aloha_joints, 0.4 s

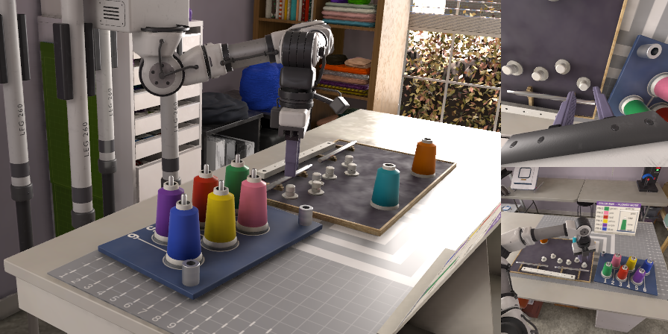R joints -45 103 82 112 75 92 87, 680 -96 73, 0 -1 -100, 43 -90 1, 33. Torso joints 639. Base. Camera 1244 -1022 436, -55 77 -32, 81 59 4
[-0.794, 1.790, 1.435, 1.953, 1.315, 1.604, 1.514, 0.30, 0.639, 0.000, 0.000, 0.000]

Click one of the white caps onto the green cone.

[-0.795, 1.781, 1.454, 1.964, 1.336, 1.593, 1.509, 0.30, 0.640, 0.000, 0.000, 0.000]
